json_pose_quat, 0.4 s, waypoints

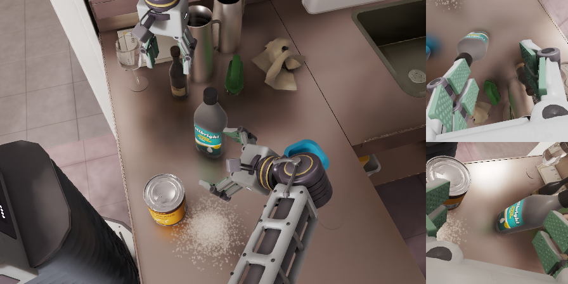R 552 -165 254, -29 73 -62, 80 54 27, 112. L 551 43 382, 0 0 -100, -74 67 1, 67. Camera 364 -458 930, 25 43 -86, 87 -50 0
{"right": {"position": [0.552, -0.165, 0.254], "rotation": [0.313, -0.369, -0.820, -0.305], "gripper": 0.112}, "left": {"position": [0.551, 0.043, 0.382], "rotation": [0.001, 0.405, -0.914, -0.003], "gripper": 0.067}}

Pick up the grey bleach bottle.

{"right": {"position": [0.580, -0.135, 0.204], "rotation": [0.377, -0.446, -0.720, -0.374]}, "left": {"position": [0.585, 0.023, 0.362], "rotation": [0.001, 0.100, -0.995, -0.001], "gripper": 0.062}}
